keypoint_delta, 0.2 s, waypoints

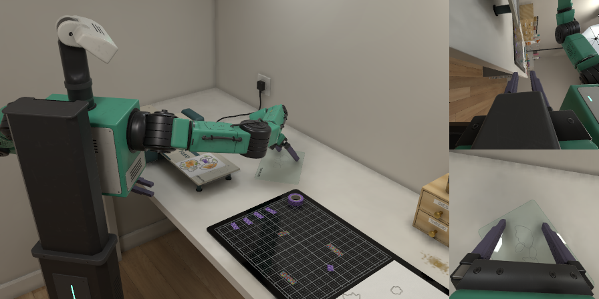R 231 824 1452, 49 78 39, 62 0 -78, 80. L -235 776 1148, 90 6 -42, 5 -100 -3, 25. Camera 841, 0 49 87, 100 0 0

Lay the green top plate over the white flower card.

R484501485512515479481515448 L518543482473492459475493457
